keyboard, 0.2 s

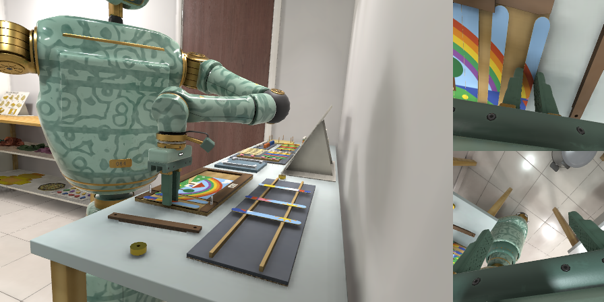R -420 -85 245, 0 100 0, -88 0 -48, 110. L -119 216 600, 0 100 -1, -37 -1 -93, 17. Base. Camera 240, 1 16 99, 100 -5 0

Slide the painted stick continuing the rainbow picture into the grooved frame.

L> f1 x5
